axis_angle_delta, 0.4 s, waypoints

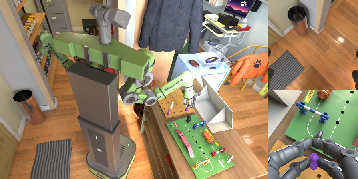R 301 -552 181, -13 -39 -91, -95 30 0, 0, tips 18 -8 146, 18 5 146, -18 12 147, -18 -11 147. L 139 678 314, 8 49 -87, 99 -17 0, 126, tips 18 74 147, 18 -74 147, -18 -74 147, -18 74 147. Base. Camera -605 -420 1093, 67 25 -70, 41 -91 6

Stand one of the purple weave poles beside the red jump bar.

right position: -11.5 -10.0 2.3; rotation: -0.35 0.07 0.93 1.2; thumb: 0.0 0.3 -0.1; index: 0.0 -0.4 -0.2; middle: 0.0 -0.5 -0.2; ring: 0.0 0.7 -0.2
left position: 0.0 0.0 0.0
base: 0.0 0.0 0.0
